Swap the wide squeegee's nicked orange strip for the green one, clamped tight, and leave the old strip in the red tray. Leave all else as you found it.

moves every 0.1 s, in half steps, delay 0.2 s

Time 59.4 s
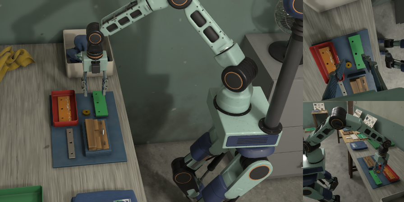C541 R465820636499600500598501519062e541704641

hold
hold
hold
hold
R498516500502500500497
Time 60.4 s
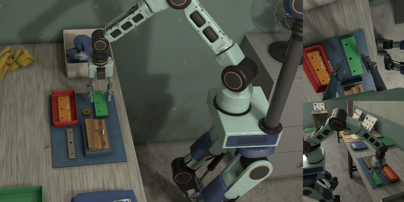C541 R466831637501600500598499519059e537709642

R500506500500500502500
hold
hold
R500500500500500500482
hold
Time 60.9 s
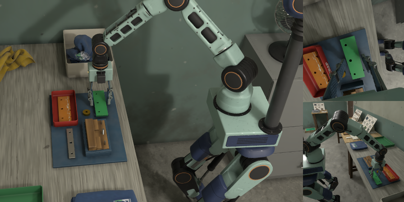C541 R466833637500600500598500519059e536710642

hold
hold
hold
hold
hold
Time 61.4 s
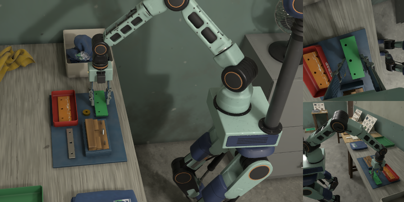C541 R466833637500600500598500519049e536710642

hold
R500494500
R500486500
R500476500
R500470500
R501456494
R503448483
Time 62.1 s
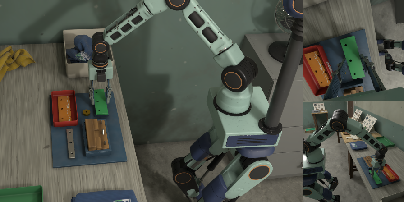C541 R466829637500600500598500519049e538707642

R508452462
R513468441
R514484423
R516496412
R519500406
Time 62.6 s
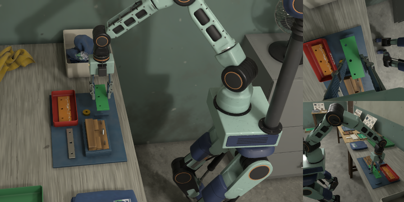C541 R468818624500600500598500519049e542700635

R519500406
R519498406
R517500408
R515502416
R513504429
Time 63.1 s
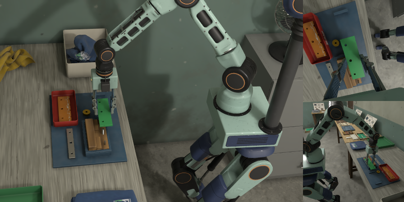C541 R474818599500600500598500519049e540696623

R510506452
R506508475
R502506489
hold
hold
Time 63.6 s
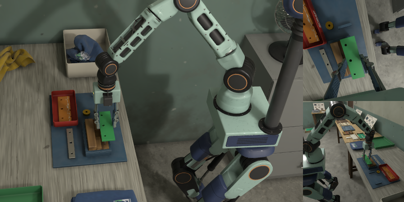C541 R476820587500600500598500519049e539696618

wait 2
R500502500
R498506502
R498508502
R500510500
R500510500
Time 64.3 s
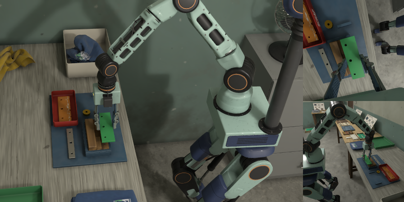C541 R476821587500600500598500519049e538697618

R500510500
R500510500
R500510500
R500510502
R500510502
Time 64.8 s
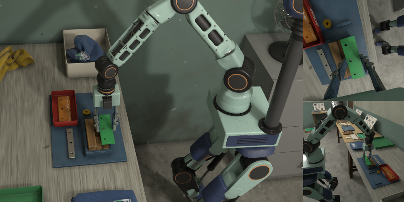C541 R476824587500600500598500519049e537698618

R500510500
R500510500
R500510500
R500510500
R500510500
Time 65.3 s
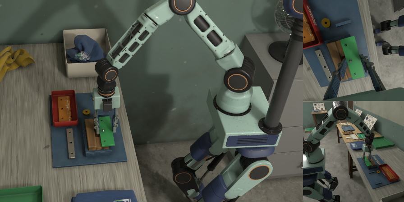C541 R476827587500600500598500519049e535700618

R500508500e494506503
R500506500e497506505
Re498504502
hold
hold
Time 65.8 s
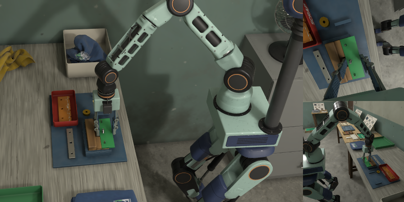C541 R476829587500600500598500519049e534701618

R500502500502500500510
R500502500502500500506
R500502500500500500500
hold
hold
hold
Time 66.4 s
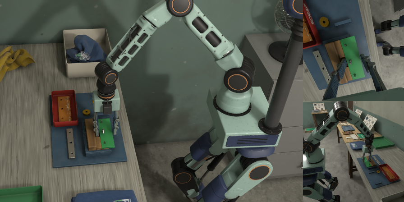C541 R476829587500600500598500519055e534701618

R500494500
R500488500
R500480500
R500474500
R500468500
R498466498500500500483
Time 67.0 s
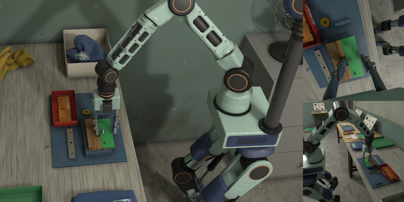C541 R476825587500600500598500519055e536699618

R483466495
R464472490
R434484481
R410494472
R400500470
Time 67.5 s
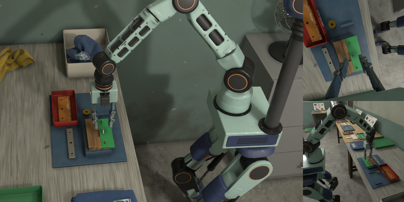C541 R470817585500600500598500519038e535700617

R402500472
R417504475
R436510482
R464522490
R485532496
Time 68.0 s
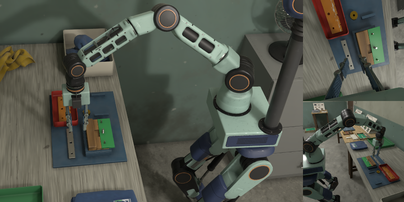C541 R446818578501600500598499519038e520718609

R496534499
R500530498
R500516500
hold
hold
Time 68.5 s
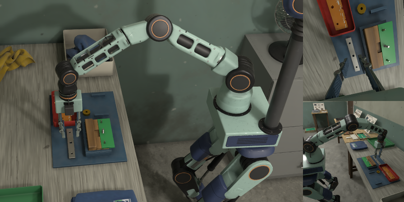C541 R443825577500600500598500519038e518722608

hold
hold
R500516500500500500497
R500532500500500500497
R500544500
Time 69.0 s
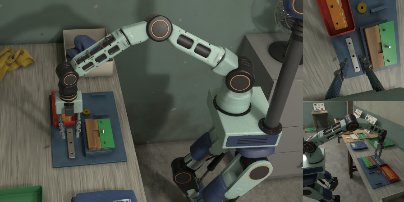C541 R443828577500600500598500519035e518722609

R500542500
R500532500
R500518500
hold
R500502500
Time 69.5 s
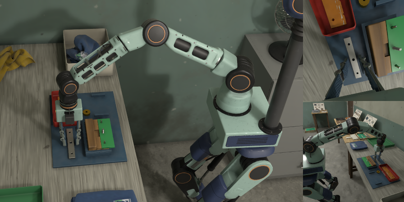C541 R443836577500600500598500519035e516727608

R500500500500500500480
hold
hold
hold
hold
hold
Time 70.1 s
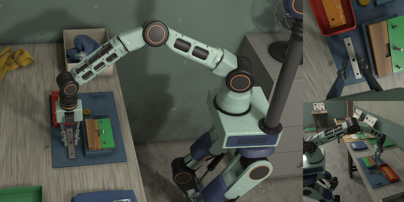C541 R443836577500600500598500519024e516727608

hold
hold
R500494500
R500486500
R500476500
R500468500
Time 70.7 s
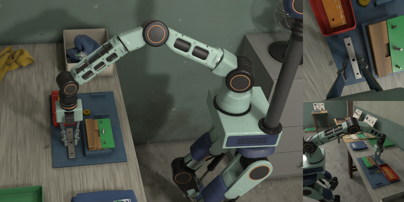C541 R443834577500600500598500519023e516726608

R504450501
R513436504e520462513
R532440511
R554456517
R577476524
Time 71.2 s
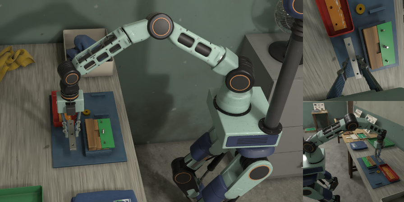C541 R446822578500600500598500519023e521717611

R594492527
R596500529
R583502525
R558508517
R534510511
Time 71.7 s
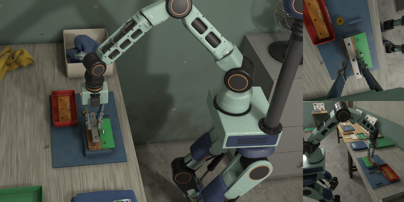C541 R469819585499600500598501519023e535700617

R515508506
hold
hold
hold
hold
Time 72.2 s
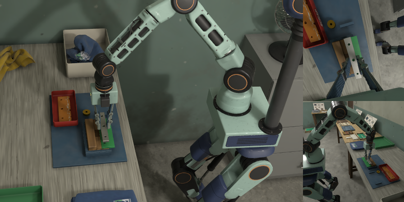C541 R473820587500600500598500519023e537698618

hold
R498504500
R498508500
R498510500
R500510500
R500510500
R500512500
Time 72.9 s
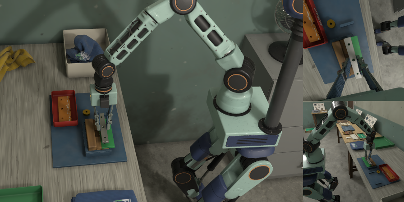C541 R473822587500600500598500519023e536699618

R500512500
R500510500
R500510500
R500510500
R502510500
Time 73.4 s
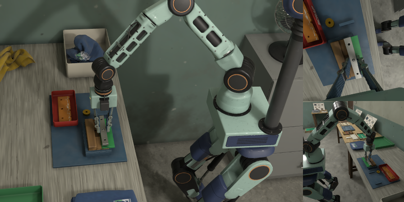C541 R473825587500600500598500519023e535701618

R502508500
hold
hold
R500502500500500500510
R500502500500500500508
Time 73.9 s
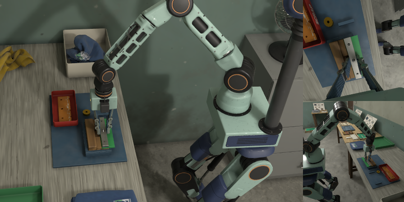C541 R473827587500600500598500519023e534701618

hold
hold
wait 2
R500492500
R500482500
R500470500
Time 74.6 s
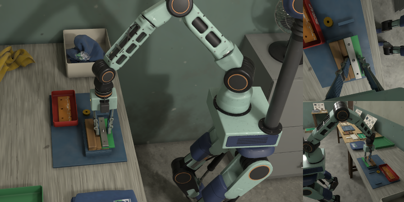C541 R473827587500600500598500519031e534701618

R498464502500498500513
R492464513500478500500
R483468529500454500500
R470480550500434498500
R462492567500420498500
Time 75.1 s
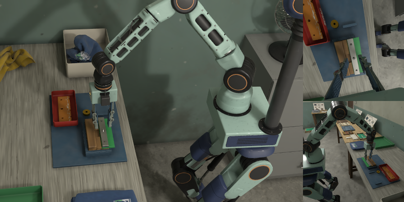C541 R471818590500600500594500535044e538698621

R456498574498414500500e487538567
R456500576498412500500
R456502576500412500500
R457502572500414500500
R462504567500424500500
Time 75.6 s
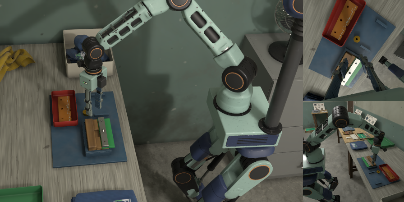C541 R460817609500600500540500592044e534708637

R468508554500440500500
R481518532500464502500
R492528513
R498530502
R500526500
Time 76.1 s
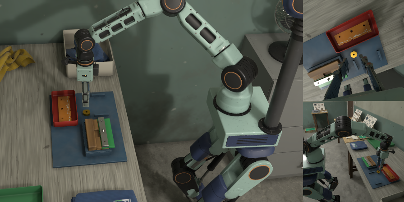C541 R453820622500600500496500600044e532717644

R500516500
hold
hold
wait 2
R502516500500500500497
R502534500
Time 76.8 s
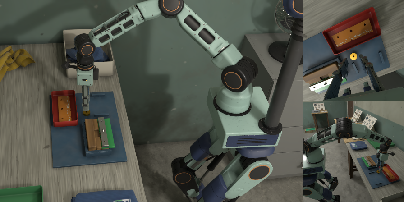C541 R453824622500600500496500600045e531719644

R502548500
R502548500
R502536500
R500518500
hold
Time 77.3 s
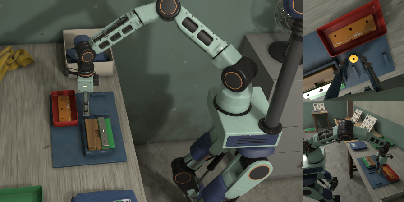C541 R453834622500600500496500600041e528723645

hold
R500500500500500500479
hold
hold
hold
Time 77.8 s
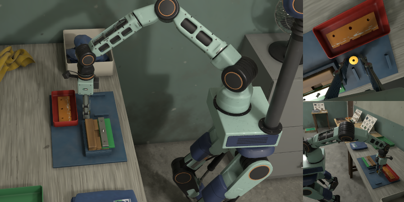C541 R453836622500600500496500600035e528724645

hold
hold
hold
hold
R500490500
R500478500
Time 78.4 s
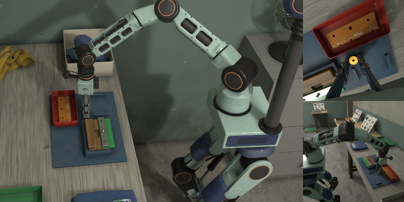C541 R453836622500600500496500600029e528724645

R500466500
R500458500
R503446495500494498500
R508442487500488498500e516476501
R519452466500486500500
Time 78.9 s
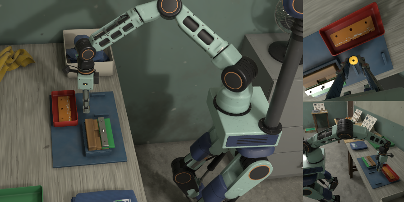C541 R454826621500600500495500600029e530719644

R530468448500486500500
R537484431500484500500
R544496422500482498500
R547500415500480498500
R547500417500480498500
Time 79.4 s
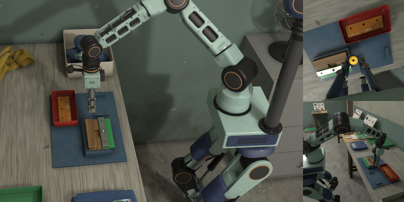C541 R462818606500600500480500598029e534711640

R544500424498482500500
R536504437498486500500
R525508457500490498500
R514510475500496498500
R505506491
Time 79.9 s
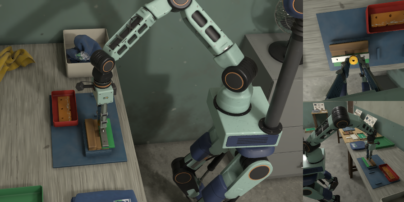C541 R473819588500600500465500594029e534706634

hold
hold
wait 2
R500502500
R500504500
R500508500
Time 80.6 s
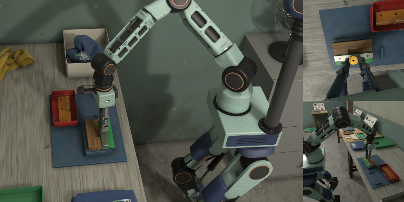C541 R473820587500600500465500594029e534707634

R500510500
R500510500
R500510500
R500506500
hold
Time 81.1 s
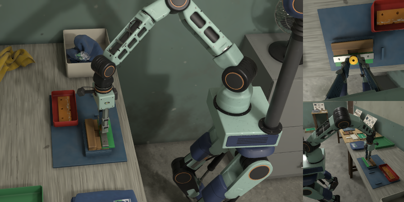C541 R473822587500600500465500594029e533708633

R500502500
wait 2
R500502500500544500500
R500504500500590502500e504484477
R500504500500608502500
R500504500500612502500
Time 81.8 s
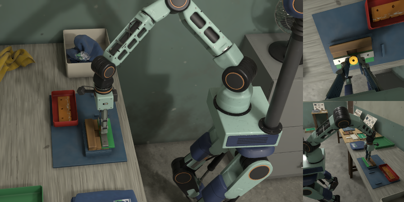C541 R473823587500600500497500600029e533706631

R500506500502612500500
R500506500502610500500
R500506502502610502500
R500506502502610500500
R500506502502610500500
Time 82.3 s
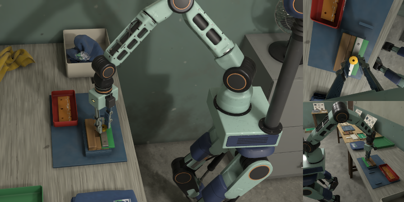C541 R473823587500600499584501554029e535701621

R500506502502610500500
R500506502502610500500
R502506502502610500500
R502506502502610500500
R502506502502610498500
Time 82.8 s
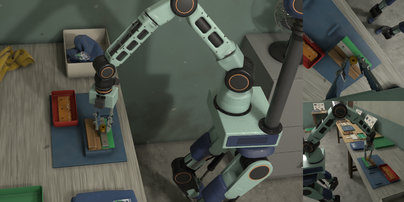C541 R473823587499600499585500447029e537697612

R502506502502610498500
R502506502502610498500
R502506502502610498500
R502506502502610498500
R502506500502612498500e501502469
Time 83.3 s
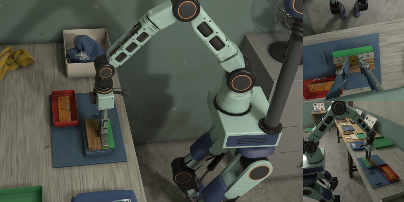C541 R473823587499600499508499400029e538695602

R502506500502610498500
R502506500502610498500
R502506500502610498500
R502506500502610498500
R502506500502610500500
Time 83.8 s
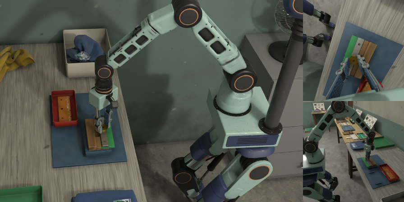C541 R473823587500600500419499442029e540695593

R502506500502612500500
R502506500500610498500
R500506500500610498500
R500506500502610498500
R500506500502610498500
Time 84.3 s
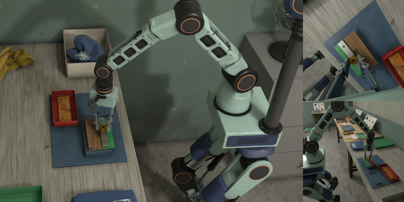C541 R473823587499600499408500540029e541696584

R500506500502612498500
R500506500500610498500
R500506500500602498500
R500506500500568500500
R500506500500534500510
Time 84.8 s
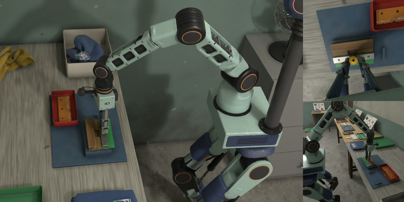C541 R473823587500600500485500599029e542699574

hold
hold
hold
hold
hold
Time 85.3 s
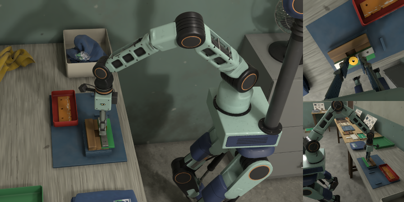C541 R473824587500600500500500600039e542700572

R500500500500454500500
R500500500500408500500
R500500502500392500500
R500500500500390500500
R500498500500388500500
R500498500500388500500e495490543
